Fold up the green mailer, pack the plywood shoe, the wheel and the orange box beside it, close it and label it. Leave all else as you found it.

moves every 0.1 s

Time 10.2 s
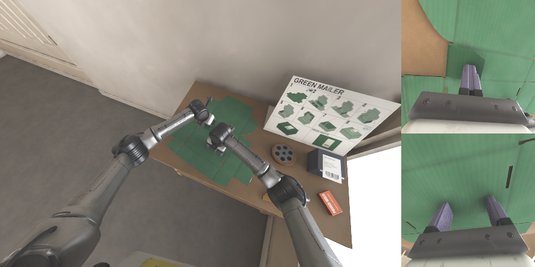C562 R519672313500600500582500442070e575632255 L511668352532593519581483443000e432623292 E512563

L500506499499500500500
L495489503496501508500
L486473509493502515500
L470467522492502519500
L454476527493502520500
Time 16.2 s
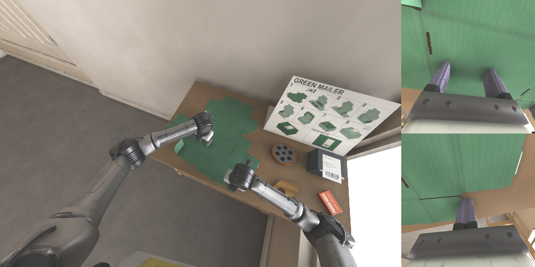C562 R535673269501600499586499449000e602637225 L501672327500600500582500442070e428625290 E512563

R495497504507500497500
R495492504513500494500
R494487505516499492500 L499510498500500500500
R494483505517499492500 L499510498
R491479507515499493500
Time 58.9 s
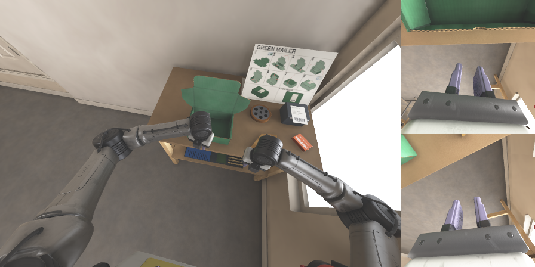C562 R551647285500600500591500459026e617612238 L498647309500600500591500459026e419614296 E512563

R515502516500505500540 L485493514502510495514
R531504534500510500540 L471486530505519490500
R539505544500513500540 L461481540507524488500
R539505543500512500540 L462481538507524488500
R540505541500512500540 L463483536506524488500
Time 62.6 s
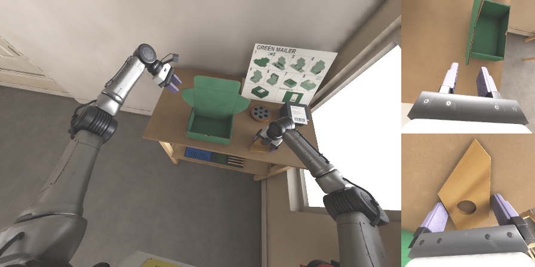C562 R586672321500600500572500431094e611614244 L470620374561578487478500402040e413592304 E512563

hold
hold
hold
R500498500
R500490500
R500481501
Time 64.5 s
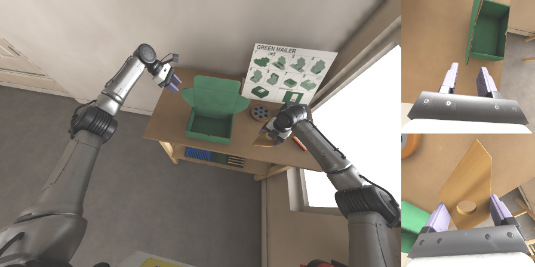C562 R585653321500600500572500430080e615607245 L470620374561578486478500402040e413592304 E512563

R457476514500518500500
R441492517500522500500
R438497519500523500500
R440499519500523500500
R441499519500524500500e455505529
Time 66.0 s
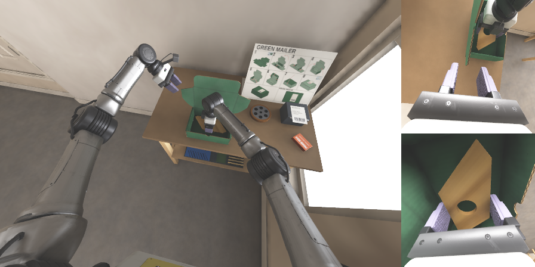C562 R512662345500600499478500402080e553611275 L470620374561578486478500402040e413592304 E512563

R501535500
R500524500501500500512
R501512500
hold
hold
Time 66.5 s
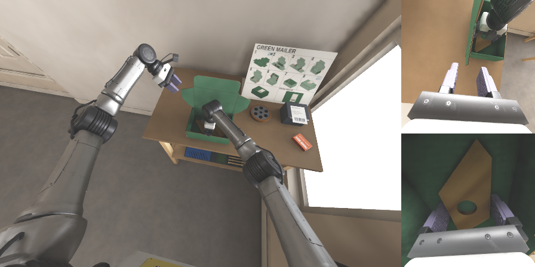C562 R512671344500600500478500402089e550614273 L470620374561578487478500402040e413592304 E512563

hold
hold
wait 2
R500475500
R502451500500500500468e519486507
R509439500501502501500
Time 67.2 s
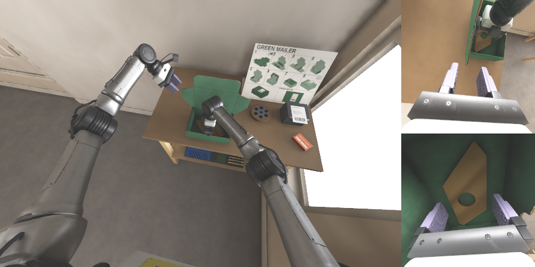C562 R512662344500600501478501402092e554612274 L470620374561578486478500402040e413592304 E512563

R520448496502505502500
R536468490504510505500
R551488486506514507500
R561500484507517508500e560522469
R562500485507517508500e558518466
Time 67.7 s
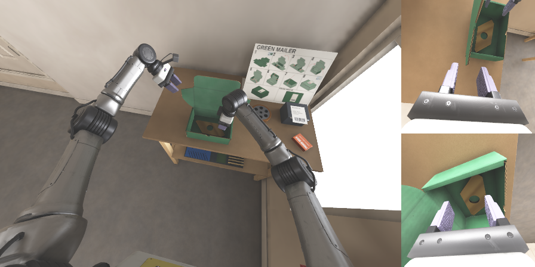C562 R528647340493599508463505407064e578616267 L470620374561578487478500402040e413592304 E512563

R560500486507517509500e552515464
R559500488508517509500e547513462
R561501492508518509500
R562501499508520509500
R559501512509521510500
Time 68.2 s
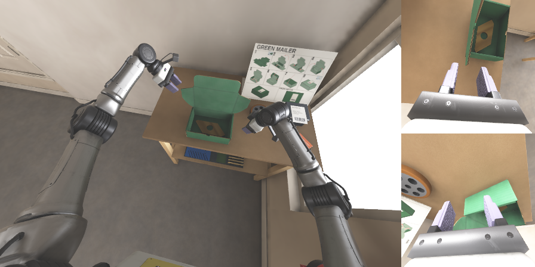C562 R559647334483595526435509424060e600622248 L470620374561578487478500402040e413592304 E512563

R554502526510522510500
R544504541510521510500
R534504552509520509500e487492519
R524504560509519509500e478487531
R519505561508518508500e471482537
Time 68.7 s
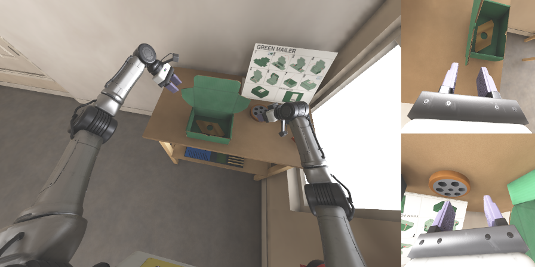C562 R584649355481585550409505458060e598620252 L470620374561578487479500402040e413592304 E512563

R515514554507515506500
R511521544506511505500
R506518526504507503500
hold
R499501502
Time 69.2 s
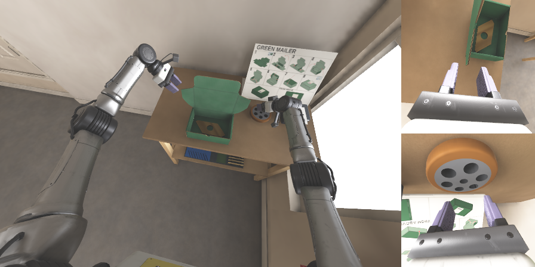C562 R590656373484579560403499475060e586613265 L470620374561578487478500402040e413592304 E512563

hold
hold
hold
hold
R502513500
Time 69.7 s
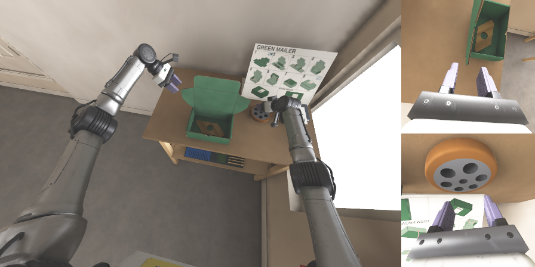C562 R590656374484579560403500475060e586613265 L470620374561578487478500402040e413592304 E512563

R502526501
R501528500
R499520500
R501510500
hold
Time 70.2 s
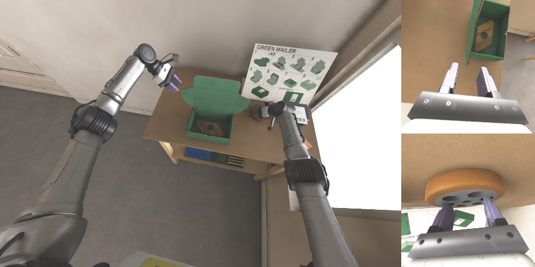C562 R590666374484579560403500474060e581611268 L470620374561578487478500402040e413592304 E512563

hold
R500501500500500500470
hold
R500500500
hold
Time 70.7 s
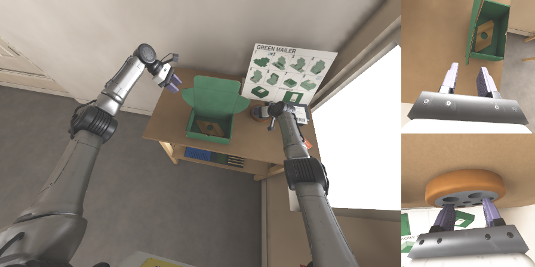C562 R590666374484579560403500474052e581611268 L470620374561578487478500402040e413592304 E512563

hold
hold
R500500499
R500491499
R500482500
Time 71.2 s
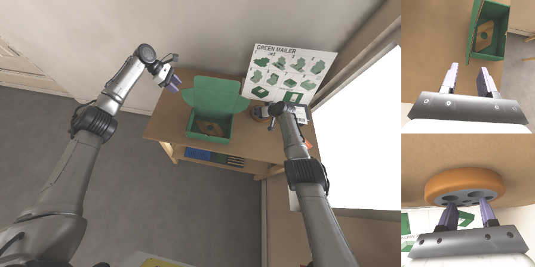C562 R590665374484579560403500475044e582612268 L470620374561578487478500402040e413592304 E512563

R500474501
R501475501
R501484500
R500494500
hold
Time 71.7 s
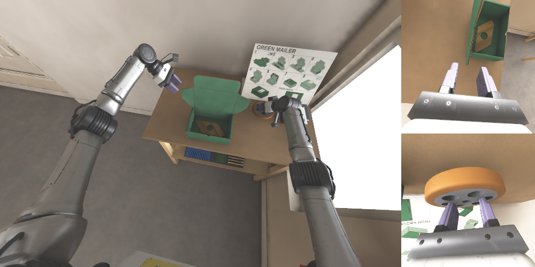C562 R590656374484579560403500474044e585612266 L470620374561578487478500402040e413592304 E512563

hold
hold
hold
R499475499
R498453495500498500500e520496492
R494454479500493500500e529506479
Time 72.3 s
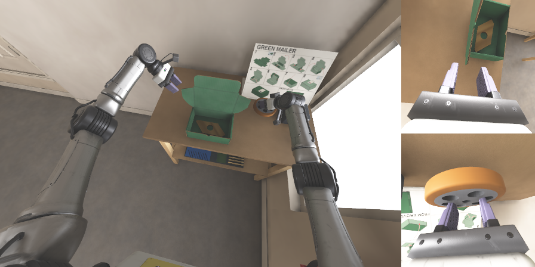C562 R590647373484578560403500474044e589612264 L470620374561578486478500402040e413592304 E512563

R487475459499488500500e532520466
R480492444499484500500e532528456
R477498439500482500500e529526455
R472500442500481500500e523521459
R465499448500479500500e516516467
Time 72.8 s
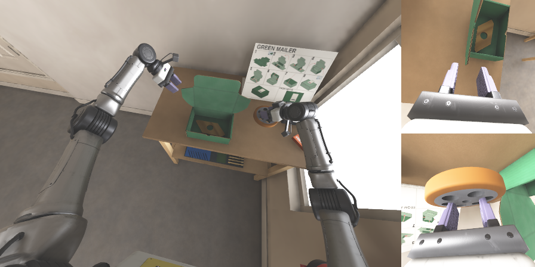C562 R582640350471579554412501453044e603623244 L470620374561578486478500402040e413592304 E512563

R453500459499477501500e505511482
R444500472499477501500e494508497
R438500487500478500500e483505512
R436500498500479500500e475503522
R436499507500480500500e469499529
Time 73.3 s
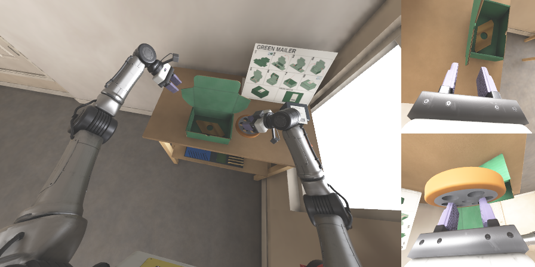C562 R552641336452579538439500421044e599627244 L470620374561578486478500402040e413592304 E512563

R437499512500481500500e465496532
R438499514500482500500e462494533
R439500514500483501500e460492532
R439501514500483500500e458489531
R442504514500484500500e457487528
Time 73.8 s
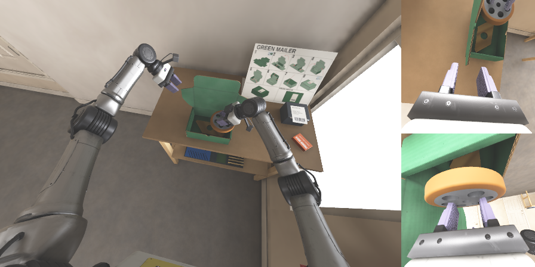C562 R520641342442579520467500406044e579623261 L470620374561578487478500402040e413592304 E512563

R458516510500488500500
R477531505500494500500
R493542501500498500500
R499544499
R501536500
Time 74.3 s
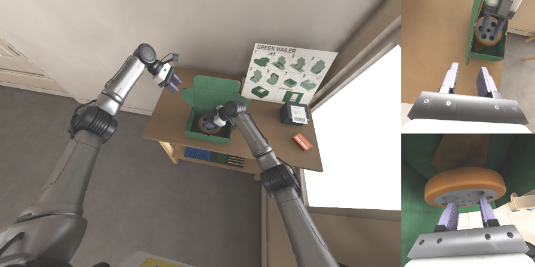C562 R508657345440579513479500402044e567625264 L470620374561578486478500402040e413592304 E512563

R501524501500500500514
R501512501
hold
hold
hold
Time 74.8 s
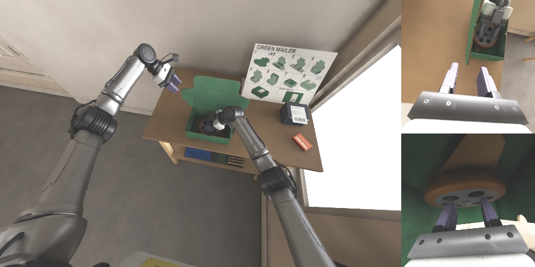C562 R508663345440579513479500402049e565626263 L470620374561578487478500402040e413592304 E512563

hold
R500500500
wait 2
R501475500
R504453499501498499516
R521453497504490497500
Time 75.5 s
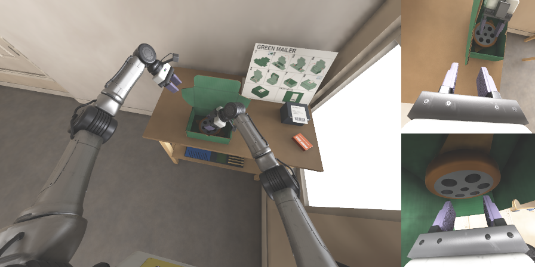C562 R509654345440579513480500402058e568624264 L470620374561578486478500402040e413592304 E512563

R538473492505482496500e531485502
R551489489507476495500
R555498488507474494500
R555502488508473494500
R554503489508473494500
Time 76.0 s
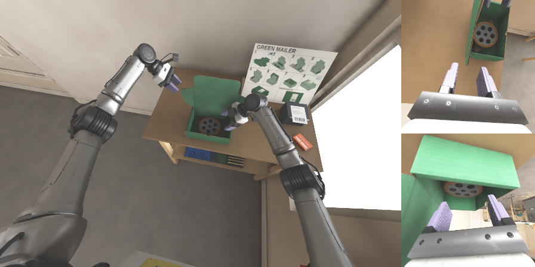C562 R532647340445584500520513403074e583618263 L470620374561578487478500402040e413592304 E512563

R555503489508473494500
R556503489508473493500
R555503489508473493500
R555503489507473494500
R555503490507473494500
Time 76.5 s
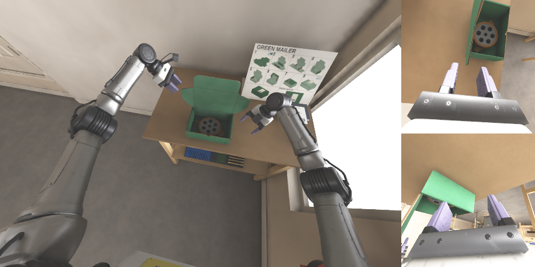C562 R558648335457589490560520423074e596612259 L470620374561578487478500402040e413592304 E512563

R556503490508473494500
R556502490508474494500e525484490
R556502490508474493500e524485489
R556502490508473493500
R555502490508473494500
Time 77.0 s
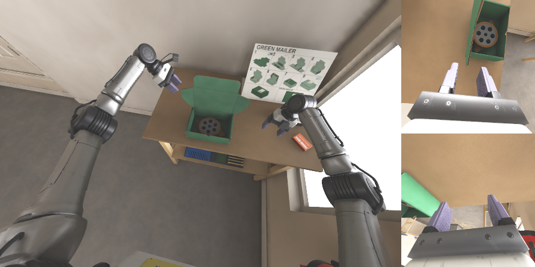C562 R590650329475596486592519467074e608605254 L470620374562578487478500402040e413592304 E512563

R555502490508473494500
R556502491508473494500
R556502492508473494500
R556502492508473493500
R556502491509473493500
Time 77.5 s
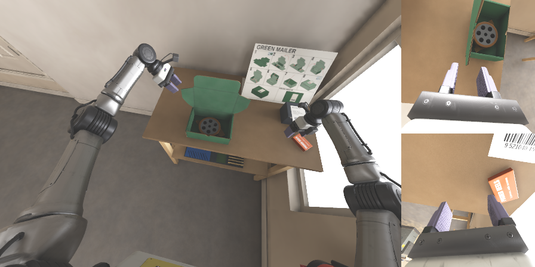C562 R618651324491599491598510515074e617601246 L470620374561578487478500402040e413592304 E512563

R553505491508475494500
R542519493506480495500
R528532496504486497500
R514527498502492498500
R504512500501497499500
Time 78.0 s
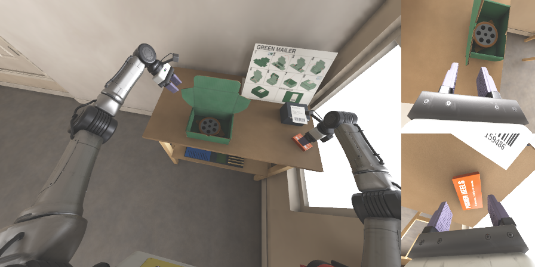C562 R637659321499600499589501545074e620602242 L470620374561578487478500402040e413592304 E512563

hold
hold
R499500500
hold
hold
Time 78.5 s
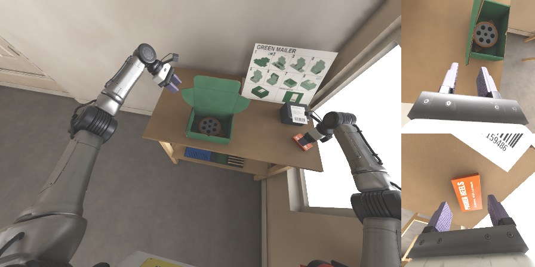C562 R637661321500600500589500546074e620602242 L470620374561578487478500402040e413592304 E512563

R499500500
hold
hold
hold
R502513500
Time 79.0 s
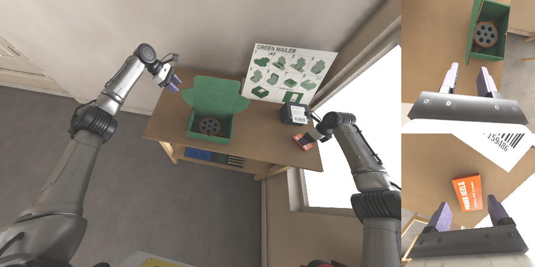C562 R637661321500600500589500546074e620602242 L470620374561578487478500402040e413592304 E512563

R503526501
R501528501500499500500
R500520501e493504505
R500510500
R501503500
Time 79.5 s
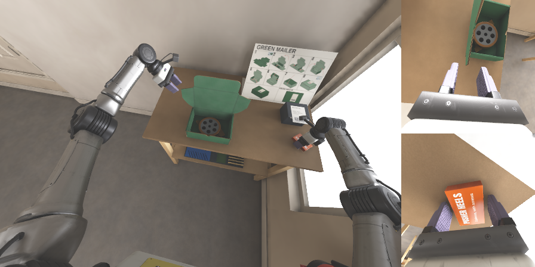C562 R638671321500600500588500547074e616605245 L470620374561578487478500402040e413592304 E512563

hold
R500500500500500500496
hold
hold
hold
R500500500500500500496
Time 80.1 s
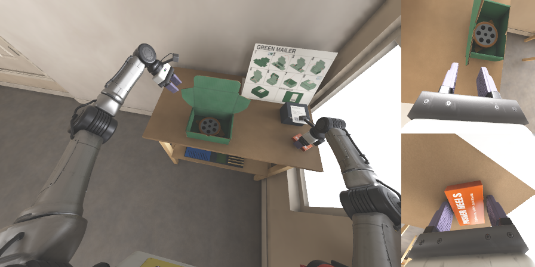C562 R638671321500600500588500547070e616605245 L470620374561578487478500402040e413592304 E512563

hold
R500500500500500500496
hold
R500500500500500500496
hold
